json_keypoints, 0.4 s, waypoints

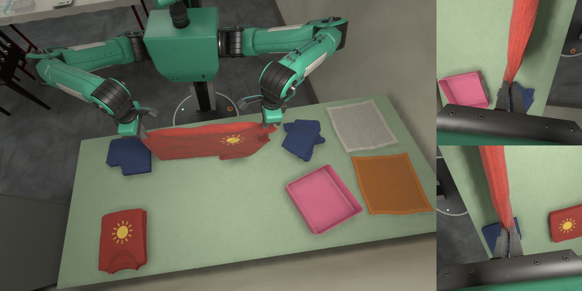R 584 -90 346, 2 0 -100, 100 8 2, 4. L 545 340 349, 3 1 -100, -100 -8 -3, 4. Base. Camera 892 224 947, -40 -7 -91, -3 100 -6
{"right": {"points": [581.4, -89.6, 466.0, 572.3, -91.0, 345.7, 596.1, -89.0, 346.3]}, "left": {"points": [542.2, 339.8, 468.8, 533.5, 339.5, 348.5, 557.5, 341.4, 349.2]}, "base": [0.0, 0.0, 0.000]}

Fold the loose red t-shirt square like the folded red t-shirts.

{"right": {"points": [613.7, -87.5, 438.0, 610.6, -88.5, 317.6, 630.5, -86.8, 318.8]}, "left": {"points": [575.1, 343.9, 440.9, 570.8, 343.2, 320.4, 594.5, 345.2, 321.9]}}
